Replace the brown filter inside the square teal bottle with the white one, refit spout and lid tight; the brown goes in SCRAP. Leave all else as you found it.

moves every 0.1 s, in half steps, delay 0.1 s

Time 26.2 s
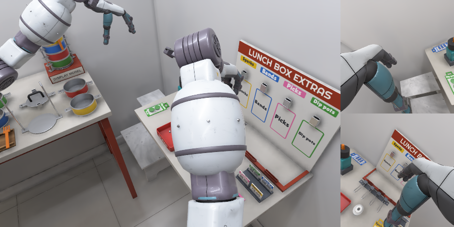C544 R529617388501600500573500568119t521486652i530630654m506630655e509618268 L436612500500600500426500433119t521513652i530370654m506370654e328609433

hold
L501500498500502500500
L504504495499508502500
L510510489501518504500e497486508
L518516481500528506500e493476512
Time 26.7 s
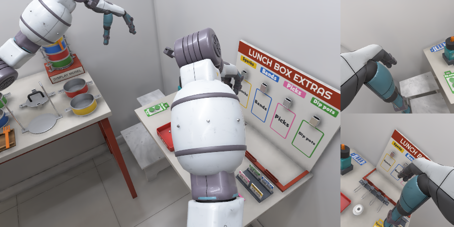C544 R529617388501600500573500568119t521486652i530630654m506630655e509618268 L437612499499600500423499436119t521513652i530370654m506370654e328609433

L518520475499538508500e492470516
L518526468497548509500e491466518
L516530468497552508500e489460519
L512530468496556505500e486456521
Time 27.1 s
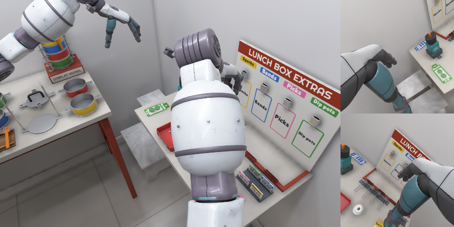C544 R529617388501600500574500568119t521486652i530630654m506630655e509618268 L440617494493600501410494457119t521513652i530370654m506370654e326603436

L502534471495556502500e482452519
L496536477494554500500e481452518
L489530483495550496500e479452516
L484528490494544494500e478456513
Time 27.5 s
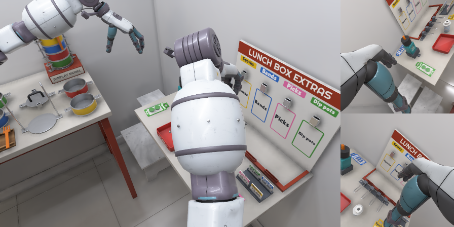C544 R529617388501600500574499568119t521486652i530630654m506630655e509618268 L441624488491600502400491502119t521513652i530370654m506370654e323593440

L483524494495536492500e479460511
L481520500495530492500e481466510
L482516502495524492500e483472507
L486510503496516492500e488478504
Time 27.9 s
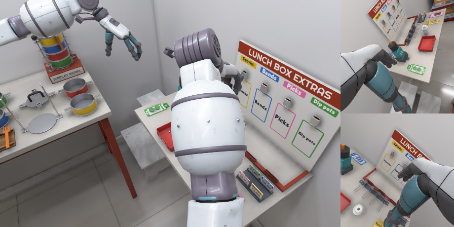C544 R529617388501600500573500568119t521486652i530630654m506630655e509618268 L438629486497600501404496528119t521514652i530370654m506370654e318585443

L490506505498510495500e491486501
L495502502e496492501
hold
hold
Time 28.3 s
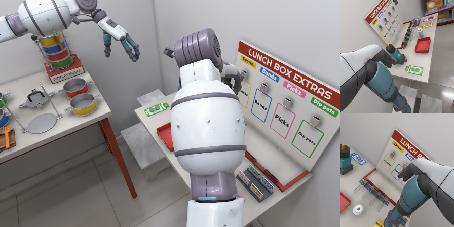C544 R529617387501600500573500568119t521486652i530630654m506630655e509618267 L436631487500600500406500534119t521514652i530370654m506370654e316582443

hold
hold
B501500497
B505502485
B510503468
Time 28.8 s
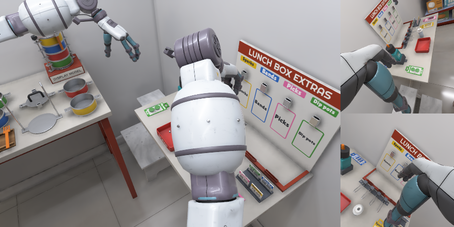C544 R529617387501600500574500568119t521486652i530630654m506630655e509618267 L436630487500600500406500534119t521514652i530370654m506370654e317581443

B515505451
B518505440
B521506434
B521506434
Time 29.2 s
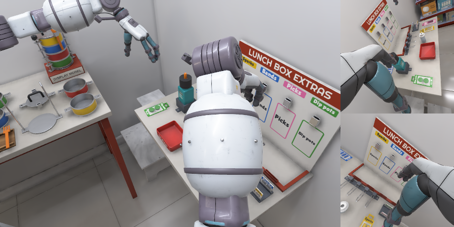C544 R543617372501600500582499557119t521486652i530630654m506630655e507618255 L464630482500600500411500546119t521514652i530370654m506370654e340582455

L498498499 B519506438
B516505448
B511503463
B506502481
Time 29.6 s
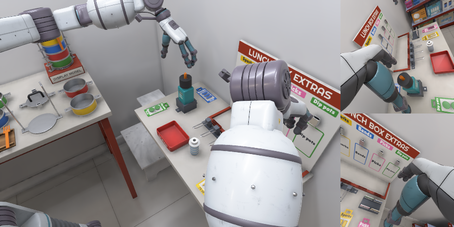C544 R561617347500600500591500542119t521486652i530630654m506630655e504618239 L503631470499600500421499561119t521514652i530370654m506370654e375582466

hold
hold
hold
hold
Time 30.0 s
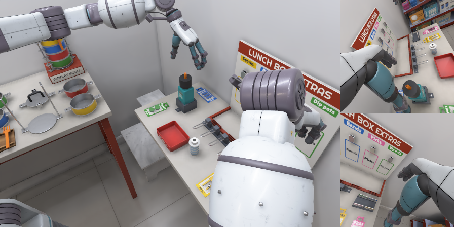C544 R563617342500600500592500539119t521486652i530630654m506630655e503618236 L509630467499600500423499564119t521514652i530370654m506370654e382581467

hold
hold
hold
hold
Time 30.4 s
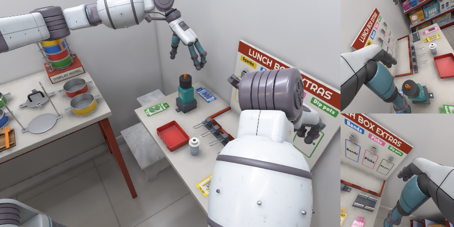C544 R563617342501600500592500539119t521486652i530630654m506630655e503618236 L509631467500600500423500564119t521514652i530370654m506370654e382582467

hold
hold
L500504500500508500500t500497501i500503501m500504500
L500510500500516500500t500493501i500507501m500507500
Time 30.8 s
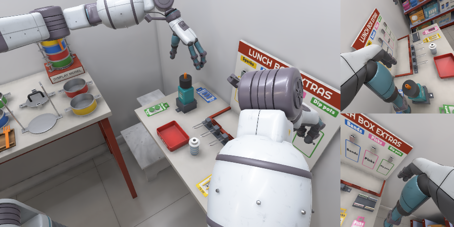C544 R563617342501600500592500539119t521486652i530630654m506630655e503618236 L509630467500600500423500564119t521514652i530370654m506370654e382581467

L500516500500524500500t500490501i500510501m500510500
L498520499500530500500t500489500i500510500m500511500
L498522499500532500500t500490500i500510500m500511500
L499524497500532500500t500490500i500510500m500511500
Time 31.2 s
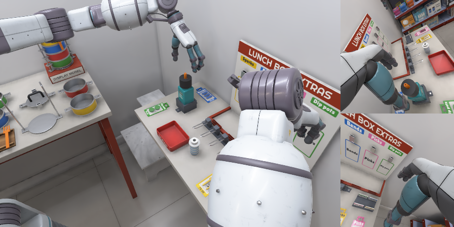C544 R563617342501600500592500539119t521486652i530630654m506630655e503618236 L509634467500600500435500576102t522503653i530381655m506380654e386583466

L498524499500534500500t500490500i500510500m500511500
L498524499500534500500t500489500i500510500m500511500
L498524499500530500500t500499500i500499500m500501500
L498526499501526503500t500492500i500504500m500502500
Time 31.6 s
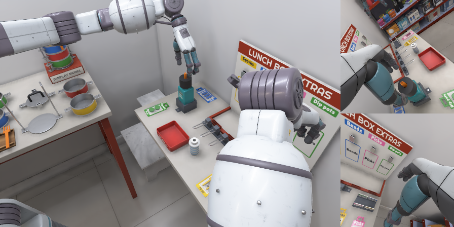C544 R563617342501600500592500539119t521486652i530630654m506630655e503618236 L508639467501600500455501590076t522490653i530394655m506395654e393586464

L499526502501522503500t499500500i500501500m500502500
L500526500500516500500t500496500i500504500m500505500
L500528500500512500500t500497500i500504500m500505500
L498532499502512501500e517504493
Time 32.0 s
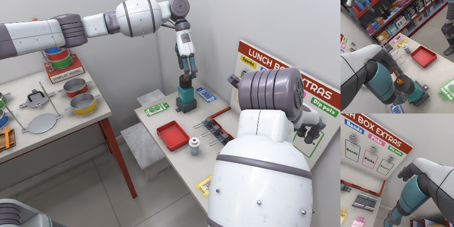C544 R563617342501600500592500539119t521486652i530630654m506630655e503618236 L508644467501600500471501596069t521487653i530396655m506398655e399588461

L500534500502514501500t500494500i500504500e520504492
L500534500500514500500t501483498i500511499m500506499e519506490
L501534498500512500500t500499500i500501500m500501500
L502526501500510500500t500505500m500499500
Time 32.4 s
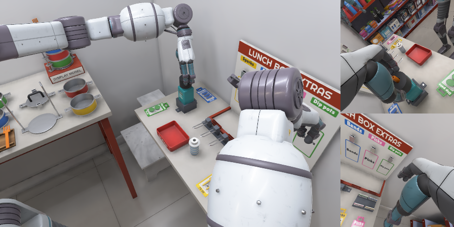C544 R563617342501600500592500539119t521486652i530630654m506630655e502618236 L508651467500600500481500598056t522479653i530403655m506402654e403589460

L500520500t499508501i500496500
Lm500498500
Lt500501500i500499500
hold
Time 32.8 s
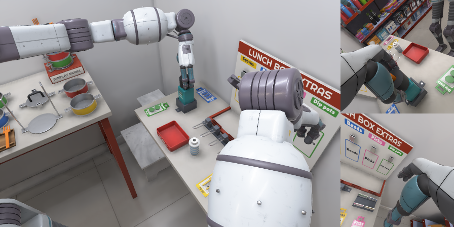C544 R563617342501600500592500539119t521486652i530630654m506630655e502618236 L508656467500600500485501599063t521484654i530400655m506401654e405591458

hold
L500500500
hold
L499502502
hold
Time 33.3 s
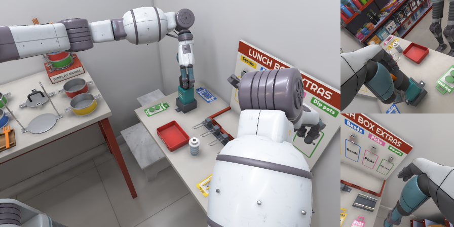C544 R563617342501600500592500539119t521486652i530630654m506630655e502617236 L508655467500600500485500599063t521483653i530400655m506401654e405591458

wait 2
Lt500498500i500502500m500502500
Lt500494500i500505500m500505500
Lt500491500i500509500m500508500
Lt500490500i500510500m500510500
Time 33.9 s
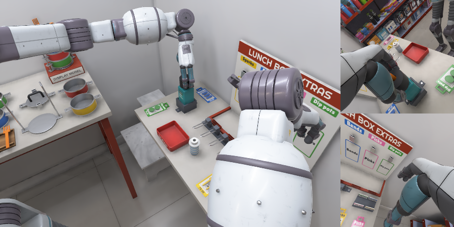C544 R563617342501600500592500539119t521486652i530630654m506630655e502617236 L508655467500600500485500599059t521482653i530402655m506403654e405591458

Lt500494499i500505499m500501500
Lt501481496i500511497m500503498
Lt502469492i500517495m500507497
Lt503470493i499519496
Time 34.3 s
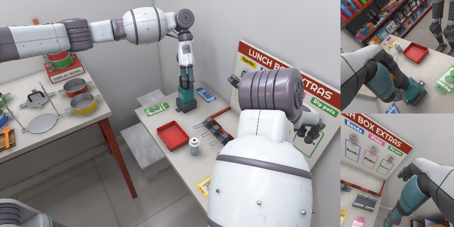C544 R563617342501600500592500539119t521486652i530630654m506630655e502617236 L508656467500600500485500599051t521477653i530406655m506406654e405591458

Lt503469493i499522496m500512498
L501498498500498500500
L501498498500496500500
L500500500500490500500t503469492
L500500500500478500500
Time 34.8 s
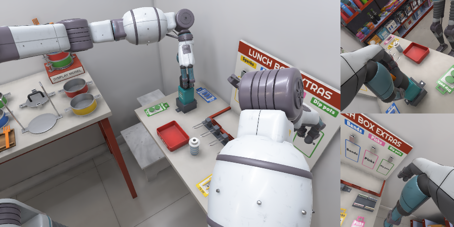C544 R563617342501600500592500539119t521486652i530630654m506630655e502617236 L508655467500600500483500599049t521476653i530407655m505407654e404591458

L500500500500442500500
L498500499500410500500e393502531
L497500501500402500500
L499500502501406498500t509469492
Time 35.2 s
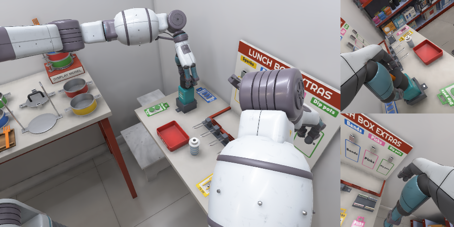C544 R563617342500600500592500539119t521486652i530630654m506630655e502617236 L508655467499600500447499585048t517476653i531407655m505407655e392592462

L502500501501414498500
L501500498499424497500
L499500497501432498500
L498500499501436498500
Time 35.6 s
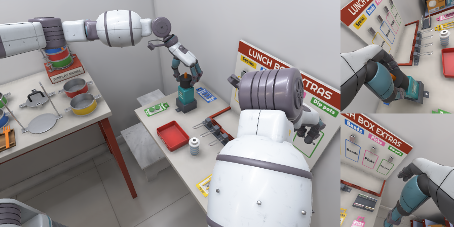C544 R563617342501600500592500539119t521486652i530630654m506630655e502617236 L508655467499600500407499537048t522476653i530407655m505408654e375589465

L500500500501436498500
L500500500502436501500
L501500498502436501500
L501502498502434501500t503469492
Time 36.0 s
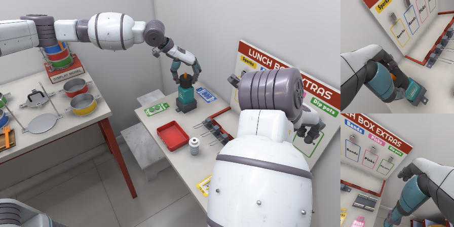C544 R563617342501600500592500539119t521486652i530630654m506630655e502617236 L508655467500600499400500491048t522476653i530407655m505408654e369587466

L500500500502426501500
L502500501502420501500
L502500501502410501500
L502500501502398501500
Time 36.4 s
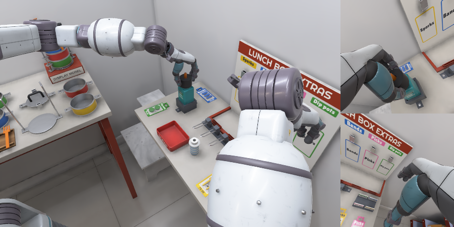C544 R563617342501600500592500539119t521486652i530630654m506630655e502617236 L508655467500600499419500441048t522476653i530407655m505408654e371592464

L504500501503390503500
L504500501502388505500e609556452
L502500501503396503500
L500502500503410503500
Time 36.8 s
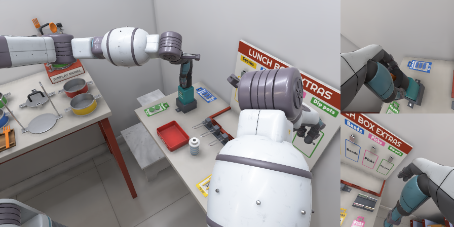C544 R563617342501600500592499539119t521486652i530630654m506630655e503618236 L509655467502600498484499401048t522476653i530407655m505408654e388604457

L500502500501422504500e585516460
L501502498501436504500e569468491
L500502500501456504500e551434517
L499500504501474504500e530444517
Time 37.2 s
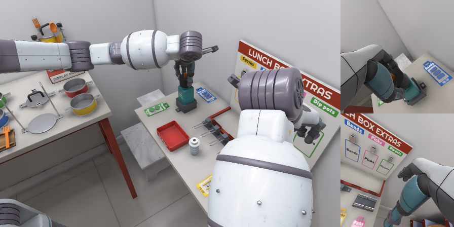C544 R563617342501600500592499539119t521486652i530630654m506630655e503618236 L509655467502600499541499409048t522476653i530407655m505408654e404607451

hold
hold
hold
L500502500
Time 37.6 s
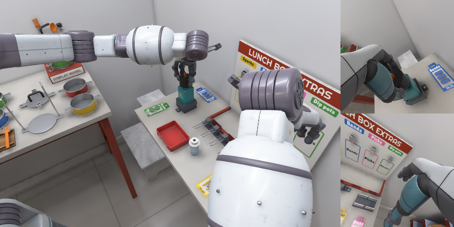C544 R563617342501600500592500539119t521486652i530630654m506630655e502618236 L509655467500600500551500414048t522476653i530407655m505408654e408600453

Lt502472493i499519496m502509497
Lt501487498i499509499m501504499
L500502500500502500500t500501500i500499500m499500500
L500502500500504500500m499500500
L499502502500506500500i500499500m500499500
